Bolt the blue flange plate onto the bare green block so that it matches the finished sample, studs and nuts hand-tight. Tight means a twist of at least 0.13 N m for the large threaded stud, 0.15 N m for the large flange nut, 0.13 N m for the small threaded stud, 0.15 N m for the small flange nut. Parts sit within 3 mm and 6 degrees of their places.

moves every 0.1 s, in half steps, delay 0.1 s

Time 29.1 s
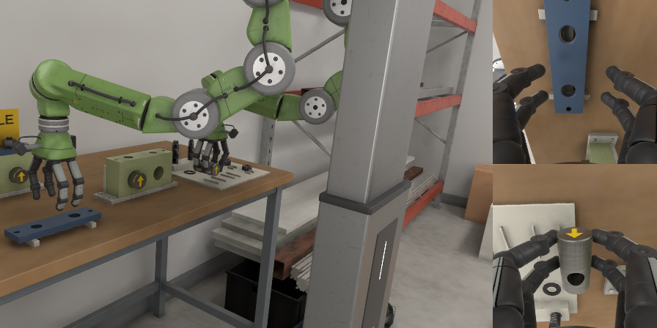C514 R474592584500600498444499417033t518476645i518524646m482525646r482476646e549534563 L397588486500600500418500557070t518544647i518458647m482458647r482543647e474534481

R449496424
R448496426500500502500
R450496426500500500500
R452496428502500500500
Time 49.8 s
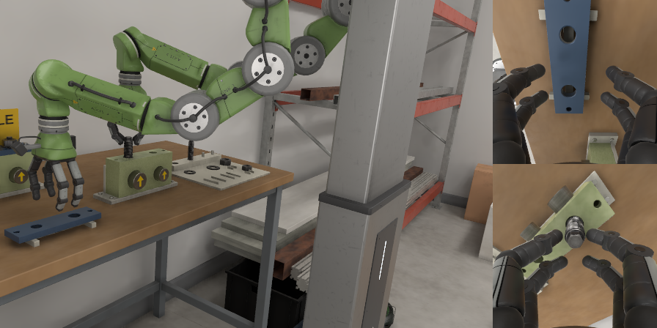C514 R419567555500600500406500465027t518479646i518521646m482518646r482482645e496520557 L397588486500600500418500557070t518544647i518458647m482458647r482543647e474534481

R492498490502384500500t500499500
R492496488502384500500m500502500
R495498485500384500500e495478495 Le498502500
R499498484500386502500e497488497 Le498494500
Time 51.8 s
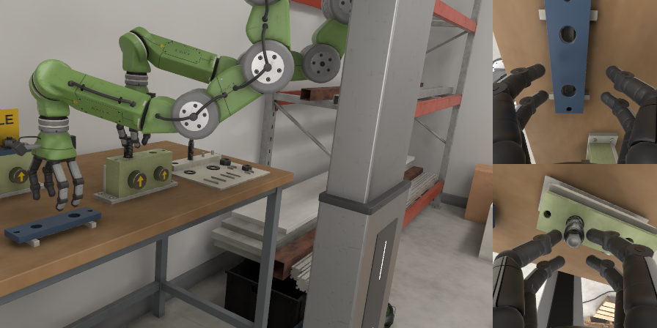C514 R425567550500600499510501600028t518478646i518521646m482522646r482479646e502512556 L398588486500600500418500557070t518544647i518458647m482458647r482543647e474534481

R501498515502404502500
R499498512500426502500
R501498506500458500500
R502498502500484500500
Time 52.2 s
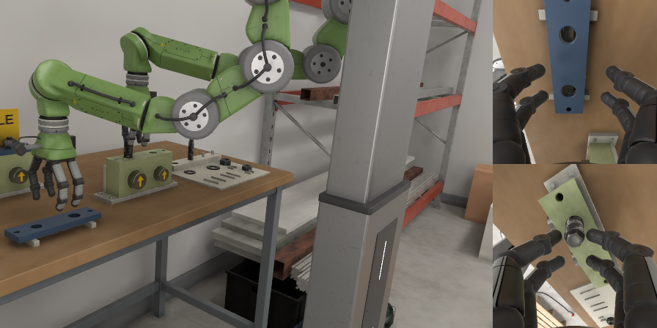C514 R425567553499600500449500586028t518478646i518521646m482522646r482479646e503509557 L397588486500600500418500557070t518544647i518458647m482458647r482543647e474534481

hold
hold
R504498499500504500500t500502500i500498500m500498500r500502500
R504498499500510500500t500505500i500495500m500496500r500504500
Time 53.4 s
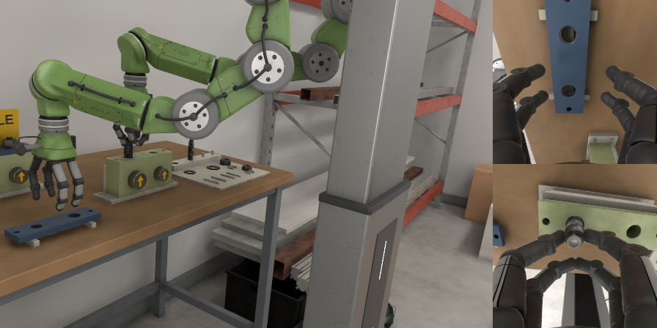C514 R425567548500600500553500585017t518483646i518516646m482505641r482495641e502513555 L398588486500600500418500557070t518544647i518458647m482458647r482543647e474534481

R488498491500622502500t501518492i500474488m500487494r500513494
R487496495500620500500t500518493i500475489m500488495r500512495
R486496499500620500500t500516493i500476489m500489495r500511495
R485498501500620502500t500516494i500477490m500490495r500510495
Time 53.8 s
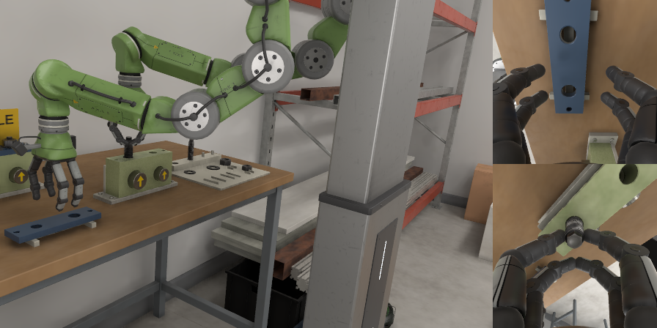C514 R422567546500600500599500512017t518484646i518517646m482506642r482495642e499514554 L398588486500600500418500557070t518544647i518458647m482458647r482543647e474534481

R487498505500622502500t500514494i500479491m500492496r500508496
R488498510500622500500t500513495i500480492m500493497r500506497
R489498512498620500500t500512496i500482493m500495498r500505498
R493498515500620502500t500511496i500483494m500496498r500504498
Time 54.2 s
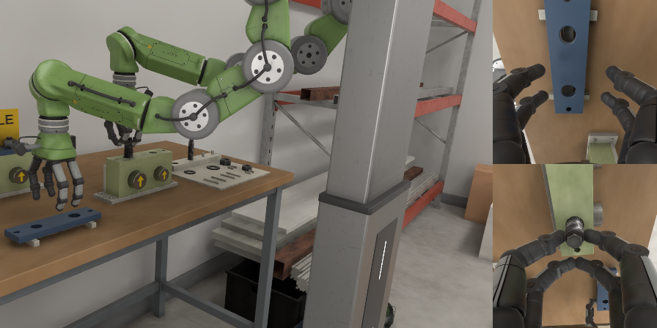C514 R418567548500600500572500430018t518483646i518517646m482506642r482494642e495515554 L397588486500600500418500557070t518544647i518458647m482458647r482543647e475534481

R497498516500622500500
R501498516500620500500t500510496i500485494m500497499r500502499
R504498517500620500500i500486495m500498500
R508498518500620500500t501509497m500499500r500501500
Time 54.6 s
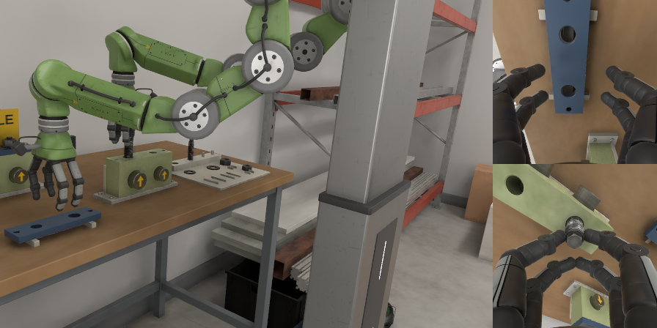C514 R417568551500600500492500400018t518483646i518517646m482507643r482494642e493515555 L397588486500600500418500557070t518544647i518458647m482458647r482543647e475534481

R513498517498622502500i500487495
R516498514500620502500r500501500
R518498510500620500500t500508497i500488496m500500499r500501500
R521498507498622500500i500489496r500499500
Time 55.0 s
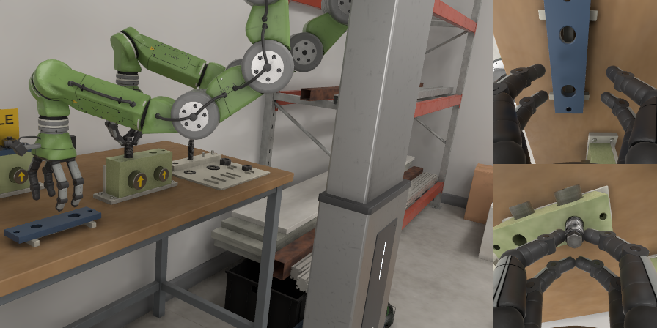C514 R418568554499600500417499444018t519483647i518517646m482507643r482493643e495519557 L397588486500600500418500557070t518544647i518458647m482458647r482543647e475534481

R522498503498620500500t500507497m500501500
R520500500498618500500
R519498498500602500500t500508497i500487495m500498500r500502499
R515498497500578500500t500510496i500484494m500496498r500504498
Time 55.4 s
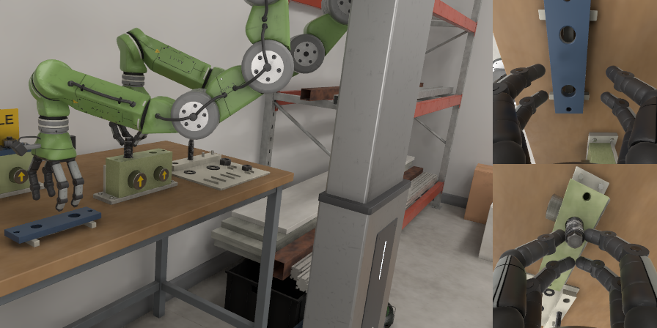C514 R422568555499600499404499527019t518483646i518517647m482508643r482492643e498522558 L397588486500600500418500557070t518544647i518458647m482458647r482543647e475534481

R509498498500544500500t500511496i500482493m500494498r500506498
Ri500483493m500495498r500505498
hold
R504498501i500484494m500497499r500503499
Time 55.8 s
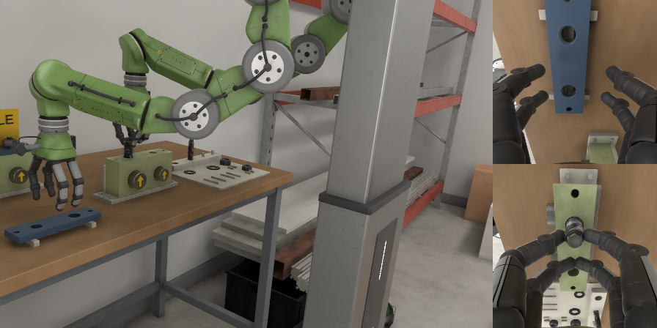C514 R423568554499600500415499552018t518483646i518517646m482506643r482494643e499524557 L397588486500600500418500557070t518544647i518458647m482458647r482543647e474534481

Rt500508497i500488496m500498499r500502499
R504498501500494500500t500503499i500496499m500499500r500501500
R502498500500480500500t500499500i500501500m500501500r500499500
R495498503500444500500i500501500m500501500r500499500
R489498504500406500500t500498500i500501500m500502500r500498500
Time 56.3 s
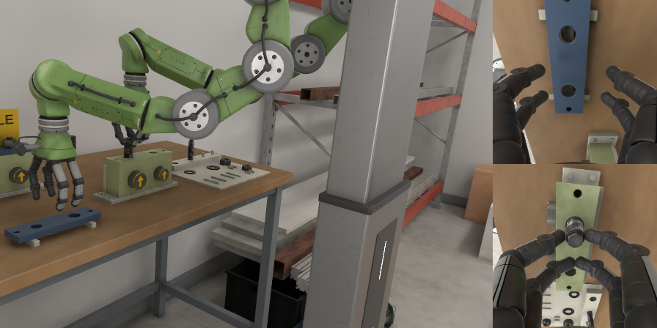C514 R423568555499600500409499542021t518482646i518519647m482507643r482493643e499524557 L398588486500600500418500557070t518544647i518458647m482458647r482543647e475534481

R485498501500388500500t500497500i500501500m500503500r500497500
R486498499500386500500t500496500i500503499m500503500r500497500
R489498496500384500500t500499500i500502499m500506501r500494501
R489496494500384502500i500501500m500508502r500492502
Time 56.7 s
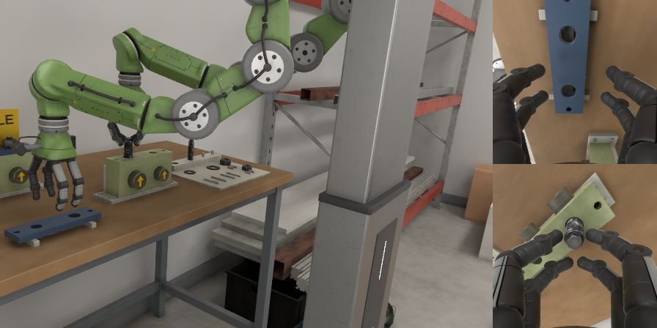C514 R419568555500600500407500464027t518478646i518521647m482510643r482490643e496520558 L397588486500600500418500557070t518544647i518458647m482458647r482543647e474534481

R490496490500386502500t500501500m500509502r500491502
R495498487502386502500t500499500m500507502r500493502
R497498483502384500500
R501498484500384500500r500497501
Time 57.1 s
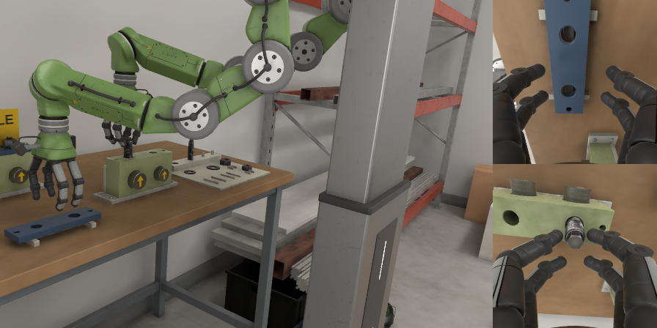C514 R417568552500600500466500406027t518479646i518522647m482520645r482481645e494517556 L397588486500600500418500557070t518544647i518458647m482458647r482543647e475534481

R503498484500386500500m500502501
R507498485500386502500
R511498486500384502500
R515498487500384500500
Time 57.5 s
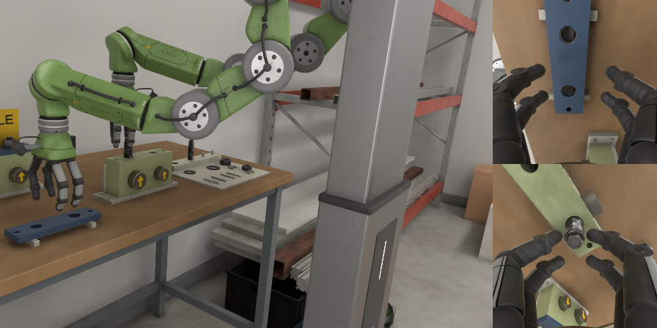C514 R417568549500600500548500412028t518478646i518522647m482522646r482479646e494515555 L397588486500600500418500557070t518544647i518458647m482458647r482543647e475534481

R517500489502386500500
R518498494502386500500
R519498496500384500500
R521498498500384500500
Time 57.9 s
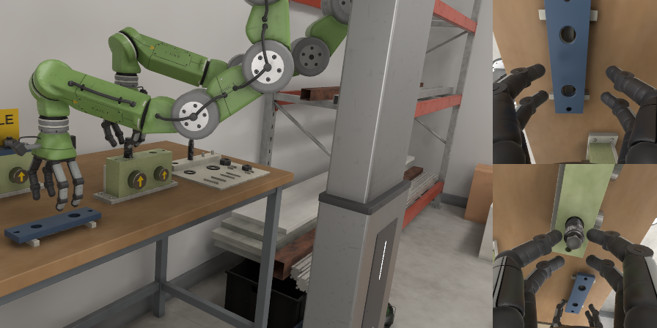C514 R420568547500600500598500478028t518478646i518522647m482522647r482479646e496515554 L398588486500600500418500557070t518544647i518458647m482458647r482543647e474534481

R520500504500386500500
R519498508500386500500
R518498510500384500500
R516500512500384500500
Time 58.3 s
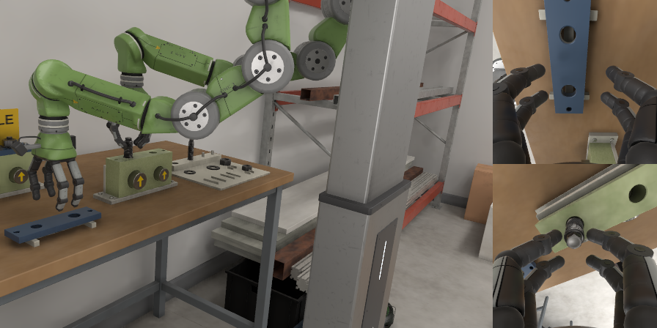C514 R423568547500600500581500559028t518478646i518522647m482522647r482478646e500515554 L398588486500600500418500557070t518544647i518458647m482458647r482543647e474534481

R511498515500386500500
R509498516500384500500
R506498518502384500500
R503498517502388500500
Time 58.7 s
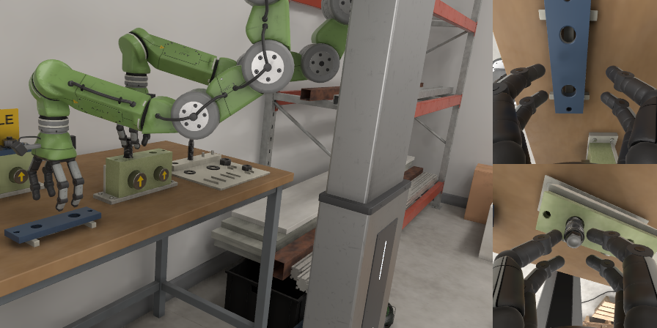C514 R425568550500600500509500600028t518478646i518522647m482522647r482478646e502513556 L397588486500600500418500557070t518544647i518458647m482458647r482543647e474534481

R501498515500404500500
R500498510500426500500
R501498506500458500500
R502498502500484500500
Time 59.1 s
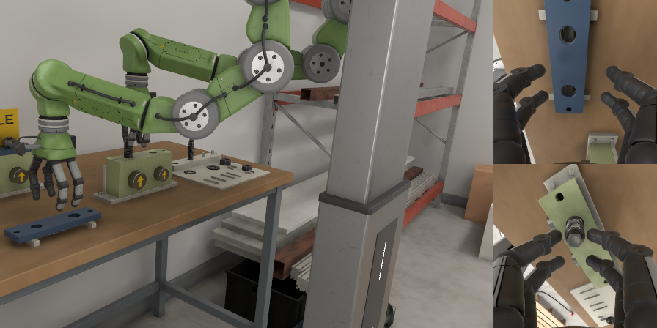C514 R425568553500600500448500586028t518478646i518522647m482522647r482478646e502510557 L397588486500600500418500557070t518544647i518458647m482458647r482543647e474534481

hold
hold
R504498501500506500500t500502500i500497500m500497500r500502500
R504500501500512500500t500504500i500495500m500495500r500504500
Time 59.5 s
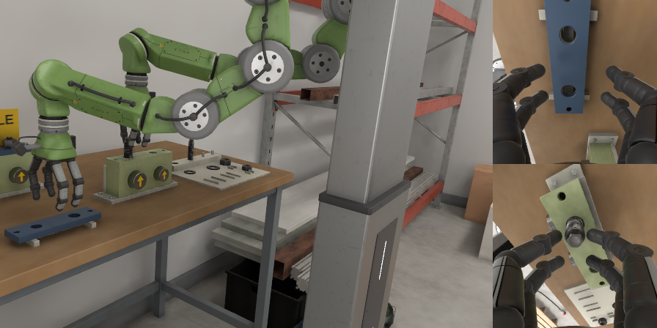C514 R425568553500600500446500584028t518478646i518522647m482522647r482479646e502510557 L397588486500600500418500557070t518544647i518458647m482458647r482543647e474534481

R505500497500528502500t500504500i500495500m500495500
R506498493500548502500t500504500i500496500m500496500r500504500
R506498489500578500500t500505498i500492497m500493497r500506498
R505500485498606500500t500514494i500477490m500480491r500520492
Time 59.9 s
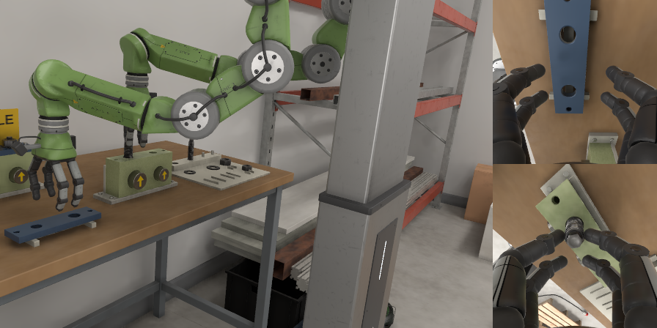C514 R425568552499600500470500596021t518482647i518518647m482516646r482483646e503511556 L398588486500600500418500557070t518544647i518458647m482458647r482543647e474534481

R502500482498620500500t500522489i500466481m500470483r500530484
R499498484500620500500t500521490i500468483m500478488r500522488
R495498485500620500500t500521491i500470485m500483492r500516492
R491498486500622500500t500519492i500472486m500486493r500514493
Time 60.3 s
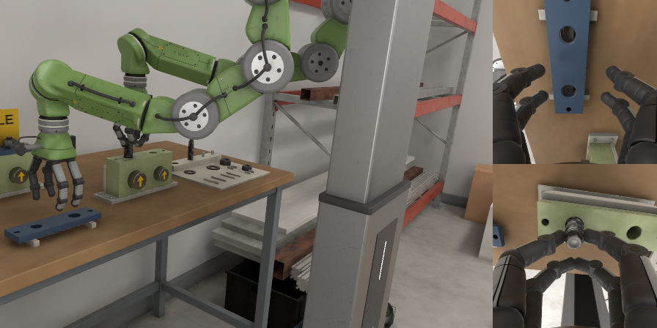C514 R425568549500600500553500585017t518483646i518516646m482505641r482494642e502514555 L397588486500600500418500557070t518544647i518458647m482458647r482543647e474534481

R490498490500620500500t500518493i500473488m500487494r500513494
R487498493500620502500t501516494i500475489m500489495r500512495
R486498497500622502500i500476490m500490495r500510495
R485498501500622500500t500514494i500478491m500492496r500509496
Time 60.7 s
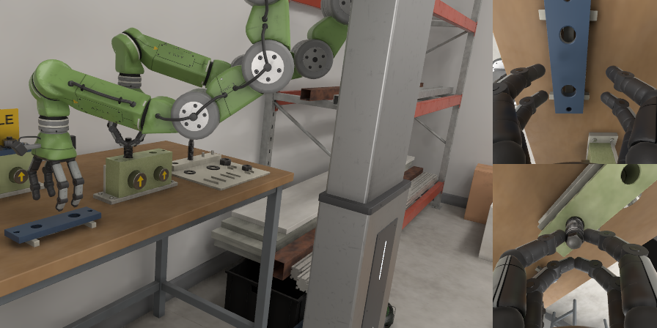C514 R421568546500600500599500512017t518483646i518516646m482505642r482494643e498515554 L397588486500600500418500557070t518544647i518458647m482458647r482543647e474534481

R486498507498622500500t500512495i500481492m500494497r500506497
R488498510498620500500t500511496i500483493m500496498r500504498
R491498512500620500500t500510497i500484494m500497499r500503499
R493498515500622500500t500509497i500485494m500498499r500503499
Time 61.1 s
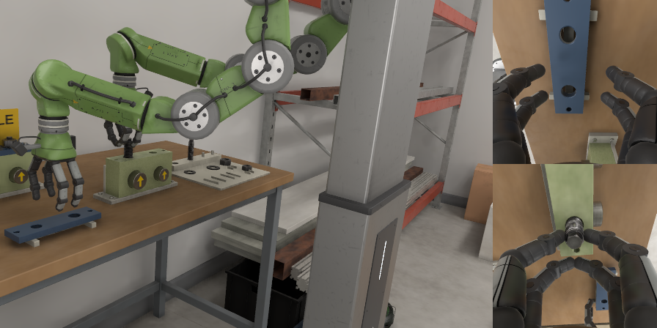C514 R418568548500600499572499431018t518483646i518517647m482505642r482493643e495515554 L397588486500600500418500557070t518544647i518458647m482458647r482543647e475534481

R496498518500622502500r500502499
R500498518500620500500t500509497i500486495m500499500r500501499
R504498519500620500500t500508497i500487496m500499500r500501500
R506500518500620500500i500488496r500501500
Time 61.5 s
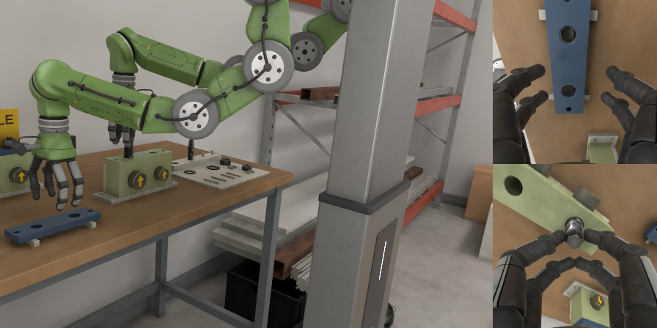C514 R417568551500600500491500400018t518483647i518517647m482506643r482492643e494516556 L398588486500600500418500557070t518544647i518458647m482458647r482543647e475534481

R511500517500622500500t500507497m500499500
R515500516500622500500i500488496m500501500r500500499
R518498512500620500500t500507498i500489496r500499500
R519500508500620500500i500488496r500501500
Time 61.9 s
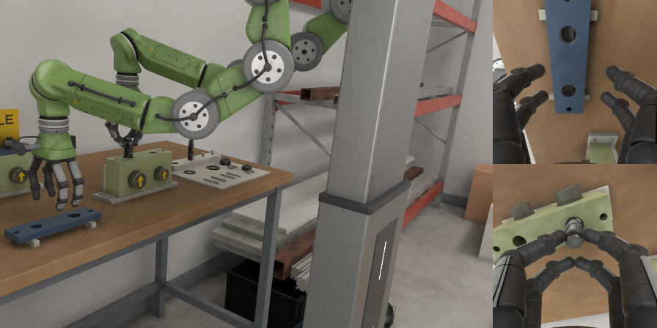C514 R419568554500600500417500444019t518482646i518517647m482507643r482492643e495519557 L398588486500600500418500557070t518544647i518458647m482458647r482543647e475534481

R520500504500620500500t500509497i500485494m500497499r500503499
R520498500498618500500
R519500498500602500500i500486495r500502499
R515500497500578500500t501508497i500487495m500499500r500501500
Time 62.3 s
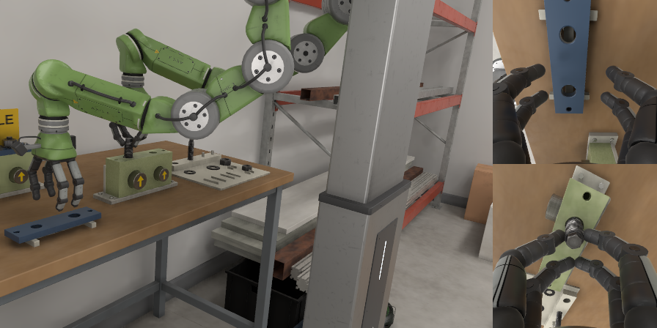C514 R422568555500600500404500527018t518482647i518517647m482506643r482492643e497522558 L397588486500600500418500557070t518544647i518458647m482458647r482543647e474534481

R511498498500544500500i500488496
R506498499m500501500r500499500
R504498499500502500500t500507498i500489496
hold
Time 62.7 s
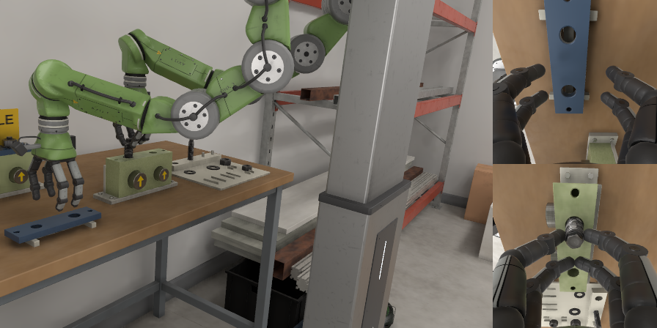C514 R423568555500600500415500552019t519483647i518517647m482507643r482491643e499524557 L397588486500600500418500557070t518544647i518458647m482458647r482543647e474534481

Rt500505498i500492497
R502498500500492500500t500502499i500497499
R500498502500480500500t500499500i500501500
R495498503500444502500t500498500m500501500r500499500
R491498504500406502500t500498500i500501500m500502500r500498500
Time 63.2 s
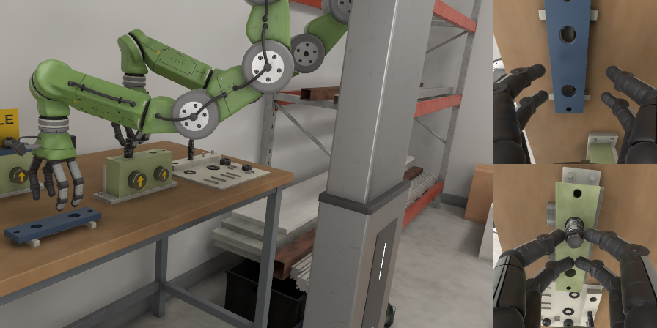C514 R423568555500600500409500542021t519481647i518519647m482507643r482491643e498523557 L398588486500600500418500557070t518544647i518458647m482458647r482543647e475534481

R487498503500388500500t500498500i500502500m500503501r500497501
R486498499500386500500t500497500i500503500m500504501r500496501
R487498495502384500500t500499500
R490496492502384502500m500507501r500494501
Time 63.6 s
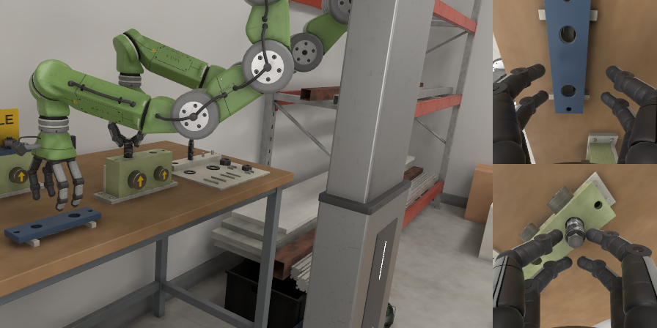C514 R419569555500600500407500464027t519479647i518521647m482510644r482488644e496520558 L397588486500600500418500557070t518544647i518458647m482458647r482543647e474534481

R492498488500386502500m500508502r500493502
R495500487500386500500i500500499m500508502r500493502
R497496485500384500500
R499498485500384500500m500503501r500497501
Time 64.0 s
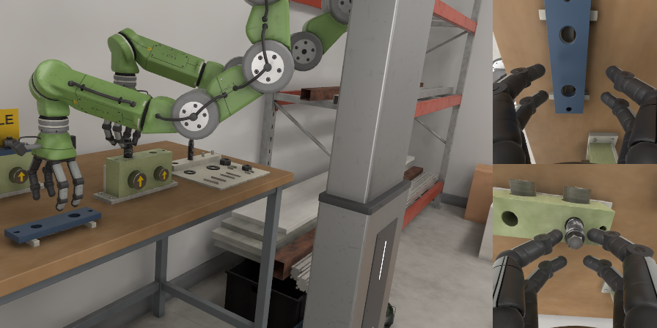C514 R417568552500600500466500406028t519479647i518522647m482519646r482481646e494517556 L398588486500600500418500557070t518544647i518458647m482458647r482543647e475534481

R503498484500384502500t500499500m500502501
R508498483500386502500
R512498484502386500500m500501500r500499500
R513498486502384500500
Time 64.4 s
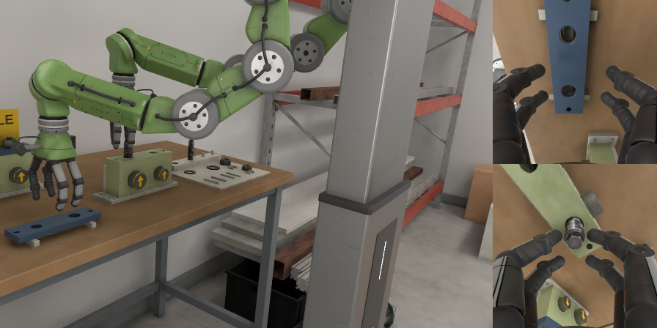C514 R417568549500600499548500412028t519478647i518522646m482521647r482479647e494516555 L397588486500600500418500557070t518544647i518458647m482458647r482543647e475534481

R516498491500384500500
R520498494500384500500
R521498496500386500500
R520500500500386500500
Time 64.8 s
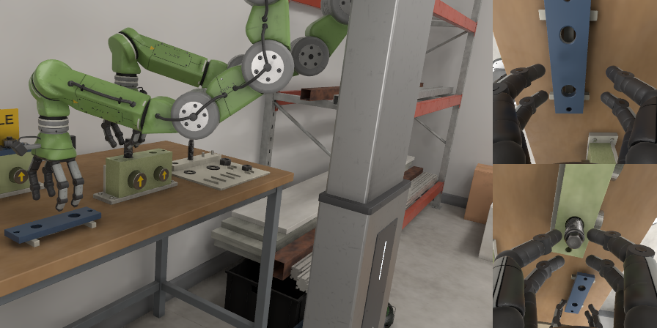C514 R420568547500600500598500478028t519478647i518522646m482521647r482478647e496516554 L397588486500600500418500557070t518544647i518458647m482458647r482543647e474534481

R520498504500384500500
R519498506500384500500
R516498510500384500500e515488505 Le498502500
R516500514500384502500
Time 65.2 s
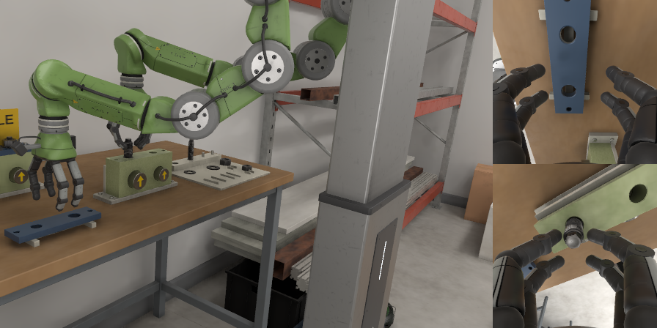C514 R423568547500600500581500558028t519478647i518522646m482521647r482478647e500516554 L398588486500600500418500557070t518544647i518458647m482458647r482543647e474534481

R513498515500384502500
R509500516500386500500
R504498517502386500500
R503498517502388500500
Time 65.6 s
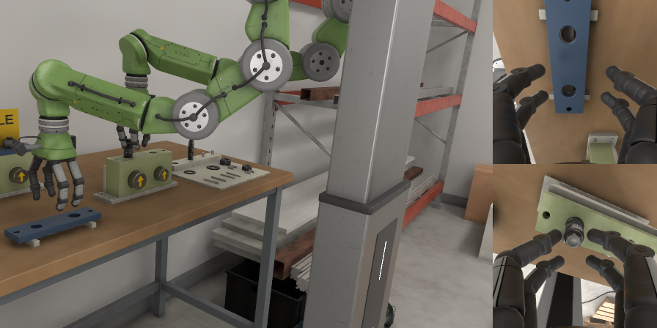C514 R425568550500600500510500600028t519478647i518522646m482521647r482478647e502513556 L398588486500600500418500557070t518544647i518458647m482458647r482543647e474534481

R501498513500404500500
R500498510500426500500
R501498506500458500500
hold
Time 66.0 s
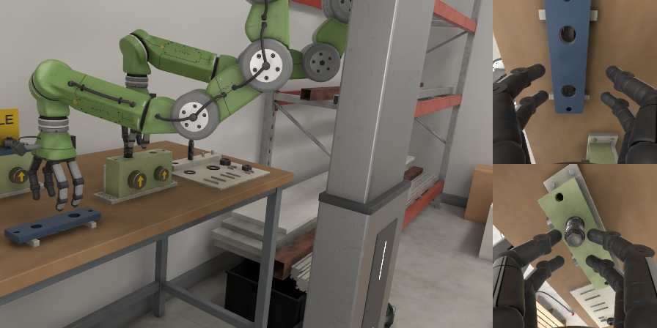C514 R425568553500600500448500586028t519478647i518522646m482521647r482478647e502511557 L397588486500600500418500557070t518544647i518458647m482458647r482543647e474534481

R502498500500498500500
hold
Rt500503500i500498500m500497500r500503500
R504498501500504500500t500505500i500496500m500495500r500505500
R504498501500510500500t500505500i500496500
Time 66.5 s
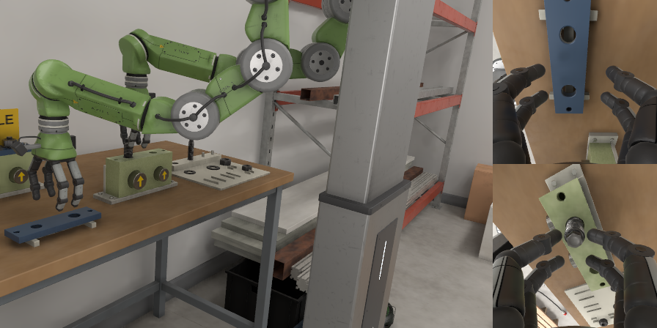C514 R425568553500600500446500584028t519479647i518522646m482521647r482479647e502510557 L397588486500600500418500557070t518544647i518458647m482458647r482543647e474534481

R505498497500528502500t500504500i500496500m500496500r500504500
R506500493500548502500t500505498i500494498m500494498r500506498
R506500489500580500500t500514494i500482492m500482492r500518492
R505500485500606500500t500520490i500472486m500474486r500526486
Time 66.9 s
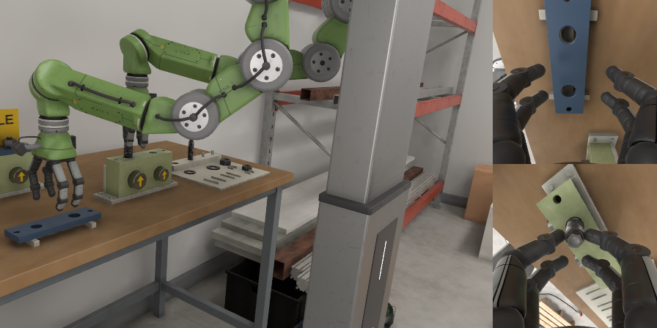C514 R425568552499600500464500593021t518482647i518519647m482515646r482485646e503511557 L398588486500600500418500557070t518544647i518458647m482458647r482543647e474534481

R501498484500618500500t500517493i500475489m500482491r500518491
R497498483500620500500i500476490m500487494r500513494
R495498485500620500500i500477490m500489495r500511495
R492498488500620502500t500515494i500478491m500489496r500511496
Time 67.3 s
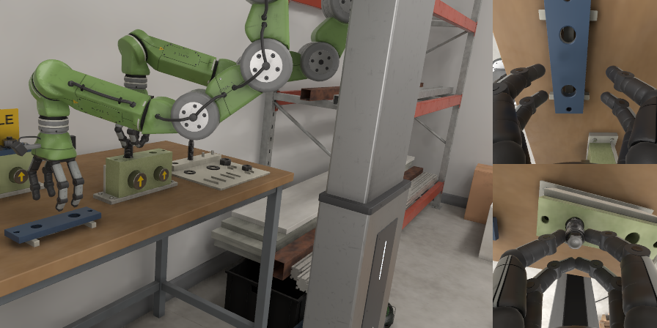C514 R425569549500600500544500590018t518484646i518517646m482505642r482494642e502514555 L397588486500600500418500557070t518544647i518458647m482458647r482543647e474534481

R490498492500622502500t500514494i500480492m500491496r500509496
R487498493498622500500t500513495i500481493m500492497r500508497
R486498497498622500500t500511496i500483494m500494497r500506497
R485498501500622500500i500484494m500495498r500505498
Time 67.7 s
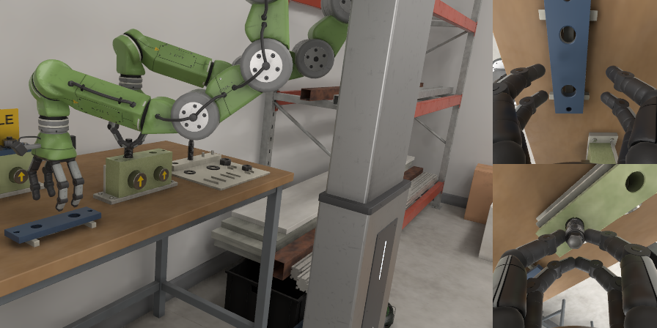C514 R422569547500600500597500523018t518484646i518517646m482506643r482494643e499515554 L397588486500600500418500557070t518544647i518458647m482458647r482543647e474534481

R487498505500620500500t500510496i500486495m500497498r500504498
R488498508500620502500t500509497i500487496m500498499r500502499
R491498512500620502500i500488496
R493498515500622500500t501508497m500498499r500501499
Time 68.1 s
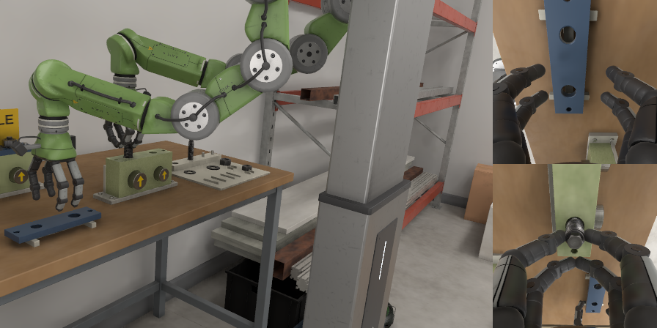C514 R418569547500600500579500439018t518483646i518518646m482506643r482494643e495515554 L397588486500600500418500557070t518544647i518458647m482458647r482543647e474534481

R496498518500622500500i500489496m500499500r500501500
R500498518500622500500t500507497r500501500
R504498517500620500500i500490497r500501500
R508498518500620500500m500499500
